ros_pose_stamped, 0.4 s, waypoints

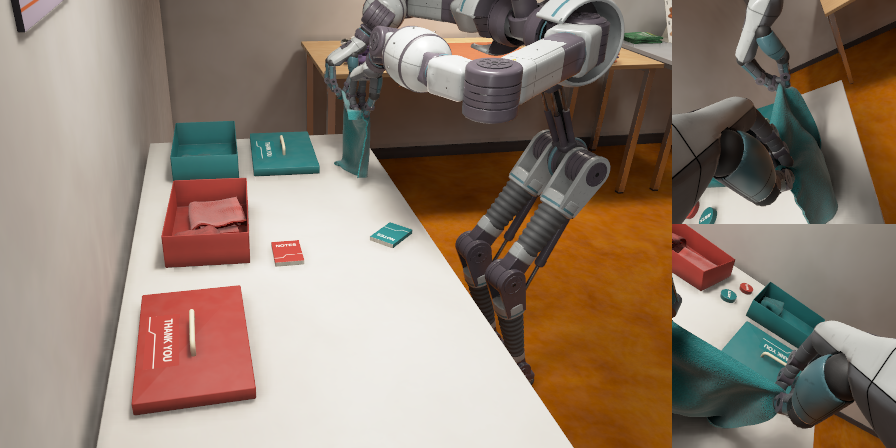R 519 -323 227, -1 0 -100, 98 -19 -1, 0, tips 22 50 152, 31 68 154, 6 63 152. L 525 -110 226, 1 -2 -100, -25 97 -2, 2, tips 22 -51 151, 30 -72 153, 6 -73 154. Base. Camera 1205 1530 789, -30 -83 -47, -94 33 2
right_pose: {position: {x: 0.5194, y: -0.3229, z: 0.2270}, orientation: {x: -0.771, y: -0.637, z: 0.005, w: 0.003}}
right_gripper: {position: 0.0000}
right_thumb: {thumb_x: 0.0223, thumb_y: 0.0498, thumb_z: 0.1517}
right_index: {index_x: 0.0305, index_y: 0.0682, index_z: 0.1545}
right_middle: {middle_x: 0.0058, middle_y: 0.0633, middle_z: 0.1516}
left_pose: {position: {x: 0.5254, y: -0.1097, z: 0.2263}, orientation: {x: -0.124, y: 0.992, z: -0.011, w: 0.003}}
left_gripper: {position: 0.0015}
left_thumb: {thumb_x: 0.0222, thumb_y: -0.0505, thumb_z: 0.1506}
left_index: {index_x: 0.0296, index_y: -0.0719, index_z: 0.1533}
left_middle: {middle_x: 0.0061, middle_y: -0.0730, middle_z: 0.1536}
base: {forward: 0.0000, left: 0.0000, turn_left: 0.000}

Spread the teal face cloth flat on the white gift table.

right_pose: {position: {x: 0.5193, y: -0.3231, z: 0.2271}, orientation: {x: -0.770, y: -0.638, z: 0.006, w: 0.001}}
right_thumb: {thumb_x: 0.0234, thumb_y: 0.0615, thumb_z: 0.1476}
right_index: {index_x: 0.0296, index_y: 0.0562, index_z: 0.1496}
right_middle: {middle_x: 0.0058, middle_y: 0.0636, middle_z: 0.1516}
left_pose: {position: {x: 0.5254, y: -0.1090, z: 0.2262}, orientation: {x: -0.120, y: 0.993, z: -0.010, w: 0.002}}
left_gripper: {position: 0.0000}
left_thumb: {thumb_x: 0.0235, thumb_y: -0.0587, thumb_z: 0.1473}
left_index: {index_x: 0.0293, index_y: -0.0652, index_z: 0.1511}
left_middle: {middle_x: 0.0063, middle_y: -0.0689, middle_z: 0.1517}
base: {forward: 0.0001, left: 0.0001, turn_left: 0.000}
